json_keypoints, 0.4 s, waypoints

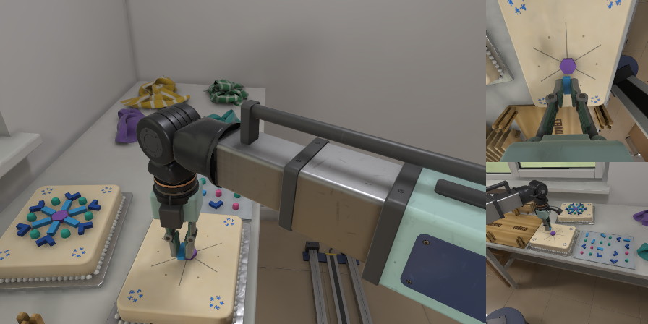R 604 254 96, 1 0 -100, -57 -82 0, 12. Base. Camera 208 379 538, 72 -44 -54, -51 -86 3
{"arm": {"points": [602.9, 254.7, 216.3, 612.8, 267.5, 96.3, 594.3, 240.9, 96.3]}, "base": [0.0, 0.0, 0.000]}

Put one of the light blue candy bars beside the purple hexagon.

{"arm": {"points": [594.1, 258.6, 208.3, 602.9, 270.6, 88.3, 585.9, 246.1, 88.3]}}
